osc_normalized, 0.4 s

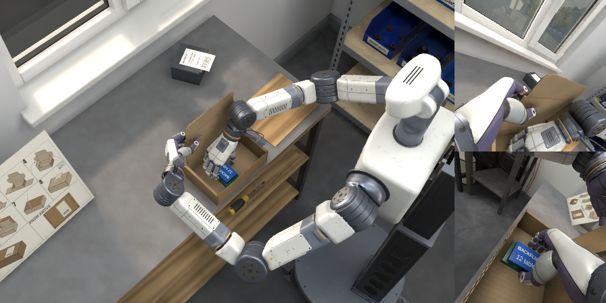R 510 186 838, -5 1 -100, 18 98 0, 59, tips 15 10 125, 21 84 126, 4 84 125, -12 84 122, -28 87 109. L 598 219 994, -21 -92 -34, -98 22 0, 4, tips 15 -39 124, 20 -58 125, 5 -58 125, -12 -63 121, -28 -59 109. Base. Camera 8 929 2538, 27 -41 -87, -82 -57 1

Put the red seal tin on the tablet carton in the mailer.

[-0.041, -0.069, 0.370, 0.000, 0.000, 0.000, -0.51, 0.000, -0.054, 0.000, 0.000, 0.050, 0.000, 0.000, 0.049, 0.000, 0.000, 0.055, 0.000, 0.000, 0.047, -0.013, 0.000, 0.000, 0.000, 0.000, 0.000, 0.000, 1.00, 0.000, 0.000, 0.000, 0.000, 0.000, 0.000, 0.000, 0.000, 0.000, 0.000, 0.000, 0.000, 0.000, 0.000, 0.000, 0.000, 0.000, 0.000]
